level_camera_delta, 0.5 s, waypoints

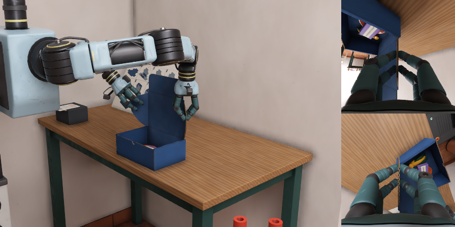R 54 423 1444, -2 100 8, -99 -1 -11, 0, tips 19 -5 130, 19 8 130, -19 7 130, -19 -6 130. L -131 438 1643, 68 72 -15, 21 1 98, 0, tips 19 5 130, 19 -7 131, -19 -7 130, -19 6 131. Base. Camera 611, 0 28 96, 100 0 0

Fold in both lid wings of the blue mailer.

R484500502500547499500t500522485i500465474m500466475r500533475 L501499481500452500500t500476485i500535474m500533475r500466474 B500500500
